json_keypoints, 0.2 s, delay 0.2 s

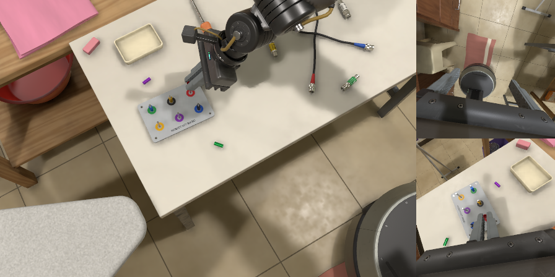R 533 -711 881, 54 -20 -82, -35 -94 0, 7. L 527 -3 947, 0 0 -100, 0 -100 0, 110. Camera 674 -353 1671, -13 -28 -95, -87 49 -2
{"right": {"points": [468.9, -687.2, 979.6, 538.0, -698.1, 881.2, 528.7, -723.6, 881.2]}, "left": {"points": [527.5, -3.3, 1067.0, 527.4, -68.2, 946.9, 527.5, 61.8, 947.0]}}

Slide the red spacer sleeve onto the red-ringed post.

{"right": {"points": [468.4, -686.7, 973.9, 536.3, -701.0, 875.5, 529.4, -719.7, 875.5]}, "left": {"points": [527.6, -3.0, 1067.0, 527.5, -68.0, 946.9, 527.6, 62.0, 947.0]}}
